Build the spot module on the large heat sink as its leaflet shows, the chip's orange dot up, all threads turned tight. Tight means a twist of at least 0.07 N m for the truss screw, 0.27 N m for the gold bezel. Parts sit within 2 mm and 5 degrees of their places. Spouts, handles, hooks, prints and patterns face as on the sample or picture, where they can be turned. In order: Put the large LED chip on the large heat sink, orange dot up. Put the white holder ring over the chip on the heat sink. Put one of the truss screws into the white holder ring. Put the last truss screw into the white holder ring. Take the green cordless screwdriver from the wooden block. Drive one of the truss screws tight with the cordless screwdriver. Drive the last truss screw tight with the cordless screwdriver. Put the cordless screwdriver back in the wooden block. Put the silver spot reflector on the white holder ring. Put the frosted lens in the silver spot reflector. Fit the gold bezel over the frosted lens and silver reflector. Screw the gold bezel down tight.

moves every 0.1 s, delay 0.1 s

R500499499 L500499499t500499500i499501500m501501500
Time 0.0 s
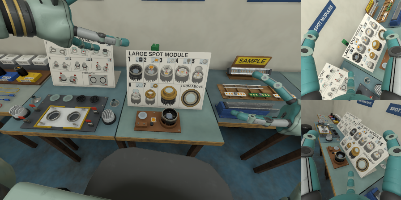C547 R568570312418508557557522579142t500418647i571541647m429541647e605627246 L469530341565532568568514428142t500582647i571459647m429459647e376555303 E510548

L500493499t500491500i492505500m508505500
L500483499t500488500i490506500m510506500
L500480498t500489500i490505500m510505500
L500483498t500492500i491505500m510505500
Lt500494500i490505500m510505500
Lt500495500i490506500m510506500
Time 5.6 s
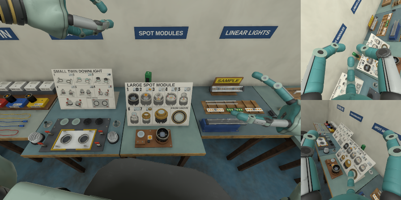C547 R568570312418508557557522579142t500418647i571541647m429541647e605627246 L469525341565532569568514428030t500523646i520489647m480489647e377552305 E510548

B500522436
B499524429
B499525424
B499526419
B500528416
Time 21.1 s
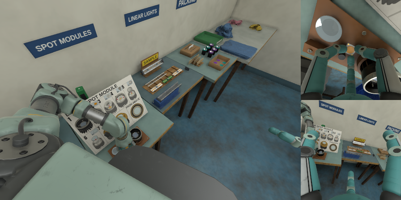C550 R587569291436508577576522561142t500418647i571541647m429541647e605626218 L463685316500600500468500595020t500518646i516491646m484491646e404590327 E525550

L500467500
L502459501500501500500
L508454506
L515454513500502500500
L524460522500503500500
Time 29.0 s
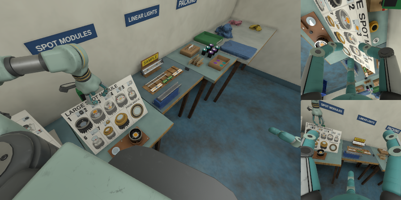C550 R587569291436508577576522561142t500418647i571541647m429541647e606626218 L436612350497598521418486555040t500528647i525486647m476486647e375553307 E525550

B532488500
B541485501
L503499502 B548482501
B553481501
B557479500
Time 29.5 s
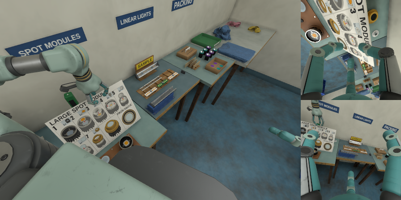C550 R588569292437508577576522561142t500418647i571541647m429541647e604626216 L436612350497598520418486555040t500528647i525486647m476486647e373553305 E525550

B560478501
B560478501
B559479501
B556480500
B552481501
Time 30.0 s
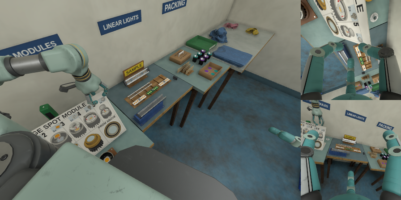C550 R587570291436508577576522561142t500418647i571541647m429541647e603626216 L435612349497598520418486555040t500528647i525486647m476486647e372553304 E525550

B546483501
B539486501
B530489500
B521492500
L498499497500500500500 B511496500
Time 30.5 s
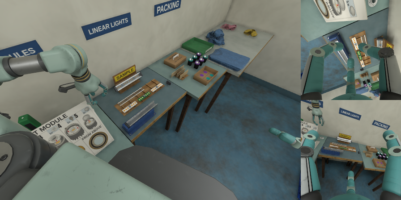C550 R587570290436508577576522561142t500418647i571541647m429541647e603626216 L435612348496598520418485555040t500528647i525486647m476486647e372553304 E525550

hold
L498499498
hold
hold
hold
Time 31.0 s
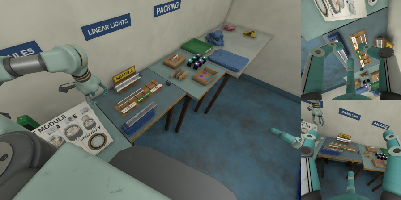C550 R587569291436508577576522561142t500418647i571541647m429541647e606626218 L436612349497598520418486555040t500528647i525486647m476486647e375553307 E525550

hold
hold
hold
hold
hold
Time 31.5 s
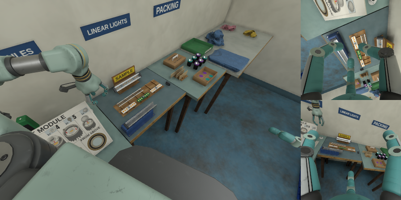C550 R587569291436508577576522561142t500418647i571541647m429541647e605626218 L435612349496598520418486555040t500528647i525486647m476486647e374553306 E525550

hold
hold
L499499500
L489498505499496499500
L475497511498492498500
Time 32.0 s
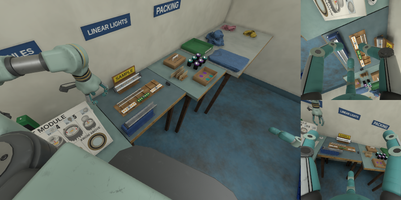C550 R587569291436508577576522561142t500418647i571541647m429541647e606626218 L435612349496598520418486555040t500528647i525486647m476486647e374553306 E525550

L458497520497487497500
L445496527496484496500
L436496532495481496500
L432497534495479496500
L432501535494478496500
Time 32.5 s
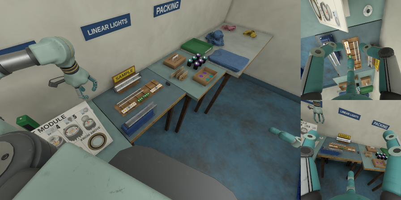C550 R587569291436508577576522561142t500418647i571541647m429541647e606626218 L419612358497599515409492541040t500528647i525486647m476486647e371553300 E525550

L436508534494478497500
L444522533494478497500
L452536532495478498500
L460550531495478498500
L465558530495479499500
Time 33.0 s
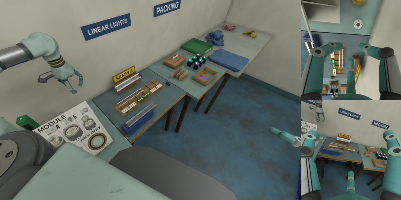C550 R587569291436508577576522561142t500418647i571541647m429541647e606626218 L397619371499600506401499514040t500528647i525486647m476486647e371553301 E525550

L471564526495481499500
L478568521497484500500e525516537
L486572514498489500500
L492574507
L496575502
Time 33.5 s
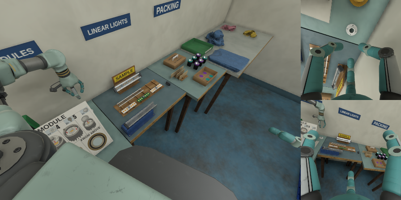C550 R587569291436508577576522561142t500418647i571541647m429541647e606626218 L388644379501600499400501492040t500528647i524486647m476486647e379558313 E525550

L498575499
L499567499
L500555498
L500536499
hold
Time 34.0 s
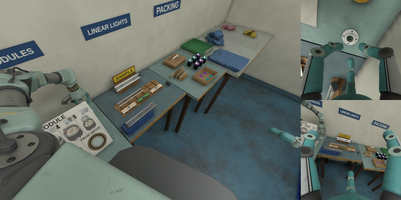C550 R587569291436508577576522561142t500418647i571541647m429541647e606626218 L387670380500600499400500491040t500528647i524486647m476486647e388570321 E525550

L500507499
hold
hold
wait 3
L501497498
L502497498
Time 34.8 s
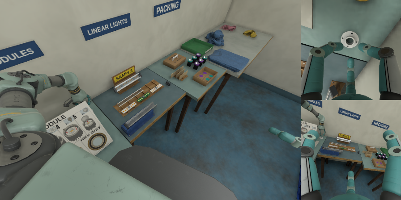C550 R587569291436508577576522561142t500418647i571541647m429541647e606626218 L387673380500600500400500491040t500528647i524486647m476486647e390573322 E525550

hold
hold
hold
L501504498
L501512497500501500500
L501521496500502500500
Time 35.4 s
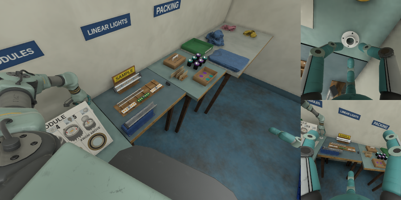C550 R587569291436508577576522561142t500418647i571541647m429541647e606626218 L387673380500600500400500491040t500528647i524486647m476486647e390573322 E525550

L501526496501503500500
L501526496
L500523497
L500517498
L500512498
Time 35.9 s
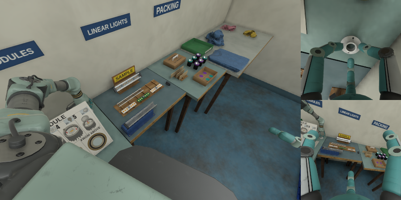C550 R587569291436508577576522561142t500418647i571541647m429541647e606626218 L387682379500600500400500494040t500528647i524486647m476486647e394579323 E525550

hold
hold
hold
hold
L501498499t500495500i495502500m505503500
Lt500488500i489506500m511506500
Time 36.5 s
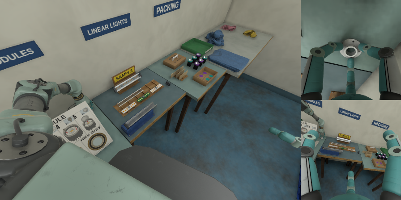C550 R587569291436508577576522561142t500418647i571541647m429541647e606626218 L387686379500600500400500494040t500528647i524486647m476486647e396583324 E525550

Lt500496499i495503498m505503498
Lt500497499i497502499m503502499
Lt500497499i495502498m504503498
Lt500492498i491504497m508505497
Lt500492497i490506496m510506496
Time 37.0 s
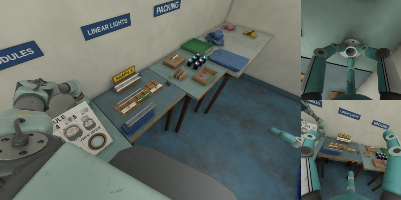C550 R587569291436508577576522561142t500418647i571541647m429541647e606626218 L387686379500600500400500494028t500521646i519489647m481489647e396583324 E525550

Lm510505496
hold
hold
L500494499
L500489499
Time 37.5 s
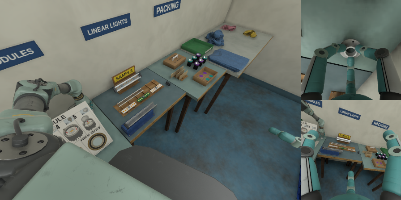C550 R587569291436508577576522561142t500418647i571541647m429541647e606626218 L387686379500600500400500494025t500520646i518490647m482490647e396583324 E525550

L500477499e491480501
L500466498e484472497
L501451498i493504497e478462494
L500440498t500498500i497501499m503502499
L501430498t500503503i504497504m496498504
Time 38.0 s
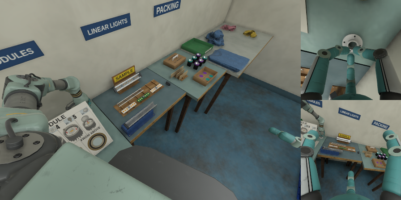C550 R587569291436508577576522561142t500418647i571541647m429541647e606626218 L387678379500600501400500494008t500514644i510495643m490494643e392575323 E525550

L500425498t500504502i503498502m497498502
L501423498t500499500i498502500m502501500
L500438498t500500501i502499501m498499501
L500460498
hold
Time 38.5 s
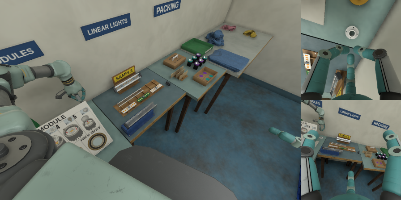C550 R587569291436508577576522561142t500418647i571541647m429541647e606626218 L387652379500600501400500494010t500515645i511494645m490494645e381561315 E525550

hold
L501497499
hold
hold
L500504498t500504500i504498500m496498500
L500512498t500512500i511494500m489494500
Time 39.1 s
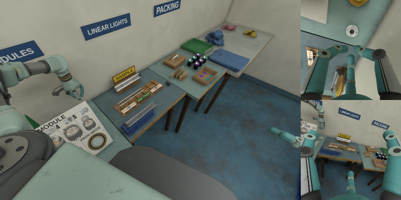C550 R587569291436508577576522561142t500418647i571541647m429541647e606626218 L387648379500600500400500494015t500516647i514492646m487492646e380560314 E525550

L499523499
L499531499
L499536499
L499539499
L499539499
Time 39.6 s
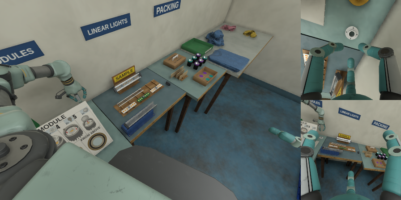C550 R587569291436508577576522561142t500418647i571541647m429541647e606626218 L387656379500600500400500494039t500528647i524486646m476486646e383563317 E525550

L499540499
L499540499
L499540498500499500500
L499539498
L499536498
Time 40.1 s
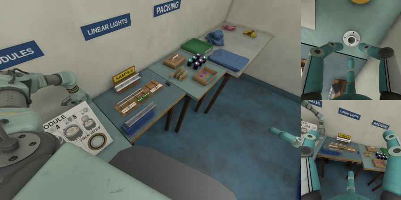C550 R587569291436508577576522561142t500418647i571541647m429541647e606626218 L386671379500600500400500494040t500528647i524486646m476486646e388571321 E525550

L500532498
L500526499
L500519499
L500513498
hold
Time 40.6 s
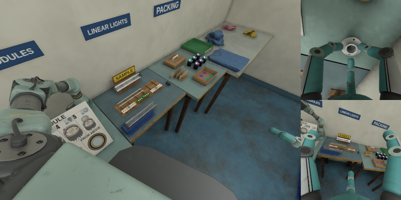C550 R587569291436508577576522561142t500418647i571541647m429541647e606626218 L386684379501600500400500493040t500528647i524486646m476486646e395581323 E525550

hold
L501500499
L501499499
hold
hold
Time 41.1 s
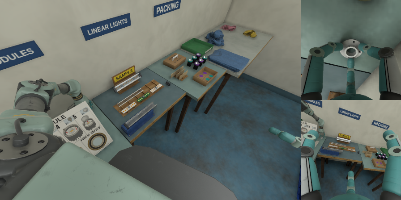C550 R587569291436508577576522561142t500418647i571541647m429541647e606626218 L386686379500600500400500493040t500528647i524486646m476486646e397583324 E525550

Lt500495500i497502500m503502500
Lt500488500i490505500m510506500
Li490505500
Lt500497499i496502499m504502499
Lt500496497i494504496m507504496
Lt500494496i492505495m508505495
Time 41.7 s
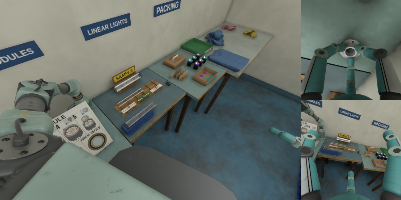C550 R587569291436508577576522561142t500418647i571541647m429541647e606626218 L386686379500600500400500493027t500520648i519489647m481489648e396583324 E525550

Lt500494497i493504496
Li493503497m507504497
hold
hold
L500494499
L500488499
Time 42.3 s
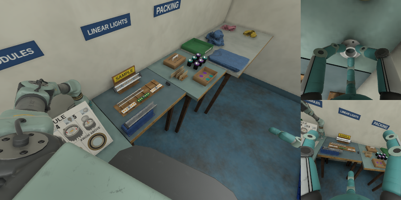C550 R587569291436508577576522561142t500418647i571541647m429541647e606626218 L386686379500600500400500493026t500520646i519489646m482490646e397584324 E525550

L500477499e490479500
L501465499
L500450498
L501439498
L500429497
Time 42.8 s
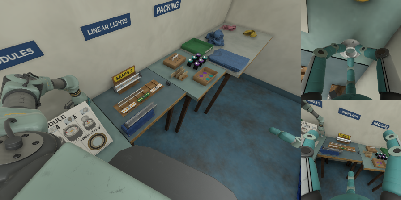C550 R587569291436508577576522561142t500418647i571541647m429541647e606626218 L386676379500600500400500493026t500520646i519489646m482490646e392576323 E525550

L500424498
L500421498
L501421498
L505422496501500501500
L510423493502500501500
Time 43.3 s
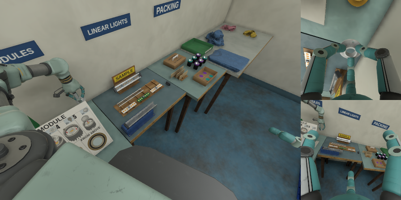C550 R587569291436508577576522561142t500418647i571541647m429541647e606626218 L386648379500600500400500493026t500520646i519489646m482490646e381561315 E525550

L517425488504500501500
L524428484506501501500
L531434480507501502500
L537441476508501502500
L545455472508501502500
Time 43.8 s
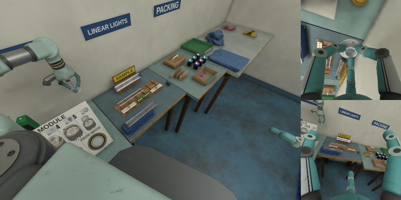C550 R587569291436508577576522561142t500418647i571541647m429541647e606626218 L394622375499600507400499494026t500520646i519489646m482490646e374554305 E525550

L553469467508501502500
L560481464508501501500
L565489461508500501500
L566494460508500501500t500495498i494504497
L566496460508500501500
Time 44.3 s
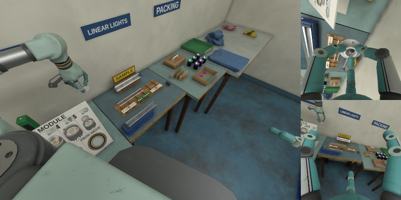C550 R587569291436508577576522561142t500418647i571541647m429541647e606626218 L414612364496598517400497494026t500520646i519489646m482490646e370553299 E525550

L559497464507501501500
L549497470
L532498480503500500500
L518498488
L507499494501500500500
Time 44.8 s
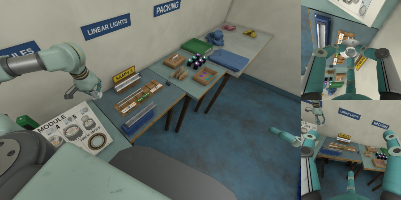C550 R587569291436508577576522561142t500418647i571541647m429541647e606626218 L433611353495597525400496495026t500520646i519490646m482490646e373553305 E525550

hold
Lm507505496
hold
hold
L500498499
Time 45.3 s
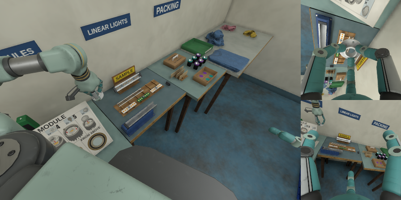C550 R587569291436508577576522561142t500418647i571541647m429541647e606626218 L434611352495597526400496495026t500520646i519490646m482490646e374553306 E525550

B497501500
B490503500
B478507500
B466511500
B455515500
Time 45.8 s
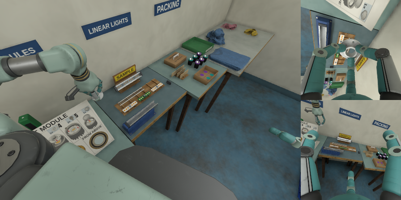C550 R587570290436508577576523561142t500418647i571541647m429541647e605626217 L433611351494597525400495495026t500520646i519490646m482490646e373553304 E525550

B446518499
B439521499
B435522499
B433522500
B434522500
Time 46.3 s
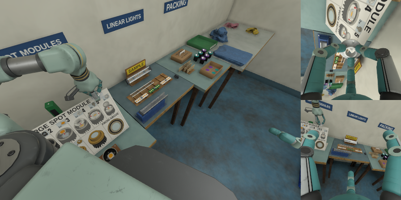C550 R587569291436508577576522561142t500418647i571541647m429541647e608626221 L434611352495597526400496495026t500520646i519490646m482490646e376553308 E525550

B436521500
B442519499
B449517499
B458514500
B469510500
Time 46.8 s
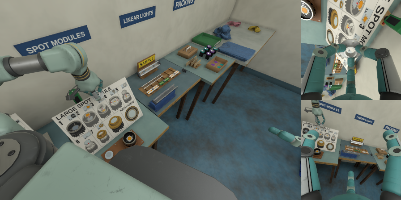C550 R588569292437508577576522561142t500418647i571541647m429541647e608626221 L434611353495597526400496495026t500520646i519490646m482490646e377553309 E525550

B481506500
hold
hold
hold
hold
